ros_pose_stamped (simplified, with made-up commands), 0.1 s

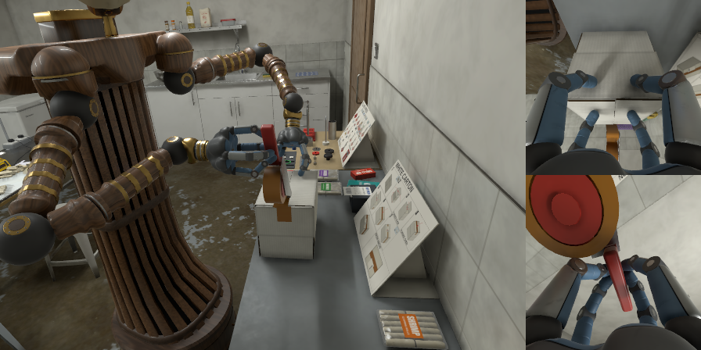R 666 -107 1210, 97 26 0, -5 18 98, 11, tips 0 -17 175, 29 2 179, 22 14 171, -8 -4 170. L 574 234 976, 15 -51 -85, 51 78 -37, 90, tips 0 54 179, 52 -1 179, 1 -56 179, -55 0 179. Base. Camera 1046 -854 1544, -44 79 -43, 89 45 -7
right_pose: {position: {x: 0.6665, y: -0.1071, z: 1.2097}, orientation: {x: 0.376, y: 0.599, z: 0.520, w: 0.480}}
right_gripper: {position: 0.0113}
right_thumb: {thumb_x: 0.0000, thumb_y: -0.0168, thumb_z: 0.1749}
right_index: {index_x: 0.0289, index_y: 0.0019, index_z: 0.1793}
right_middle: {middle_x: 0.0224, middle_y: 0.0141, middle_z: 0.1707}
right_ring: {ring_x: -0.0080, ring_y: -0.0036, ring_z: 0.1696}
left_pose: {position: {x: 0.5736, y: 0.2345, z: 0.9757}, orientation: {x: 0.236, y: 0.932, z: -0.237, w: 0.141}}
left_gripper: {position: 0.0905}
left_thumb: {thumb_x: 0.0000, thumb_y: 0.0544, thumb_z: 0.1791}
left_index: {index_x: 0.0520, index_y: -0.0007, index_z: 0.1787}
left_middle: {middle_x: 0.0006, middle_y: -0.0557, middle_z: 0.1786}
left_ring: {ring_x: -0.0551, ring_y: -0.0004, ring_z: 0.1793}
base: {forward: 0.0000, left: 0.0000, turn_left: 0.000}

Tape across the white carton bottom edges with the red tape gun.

right_pose: {position: {x: 0.6536, y: -0.0543, z: 1.2278}, orientation: {x: 0.294, y: 0.641, z: 0.451, w: 0.547}}
right_gripper: {position: 0.0005}
right_thumb: {thumb_x: -0.0010, thumb_y: 0.0034, thumb_z: 0.1610}
right_index: {index_x: -0.0155, index_y: 0.0003, index_z: 0.1484}
right_middle: {middle_x: -0.0002, middle_y: -0.0130, middle_z: 0.1518}
right_ring: {ring_x: 0.0133, ring_y: -0.0005, ring_z: 0.1535}
left_pose: {position: {x: 0.5735, y: 0.2351, z: 0.9720}, orientation: {x: 0.235, y: 0.934, z: -0.232, w: 0.137}}
left_gripper: {position: 0.0875}
left_thumb: {thumb_x: 0.0000, thumb_y: 0.0540, thumb_z: 0.1788}
left_index: {index_x: 0.0525, index_y: -0.0008, index_z: 0.1782}
left_middle: {middle_x: 0.0047, middle_y: -0.0527, middle_z: 0.1787}
left_ring: {ring_x: -0.0549, ring_y: 0.0038, ring_z: 0.1797}
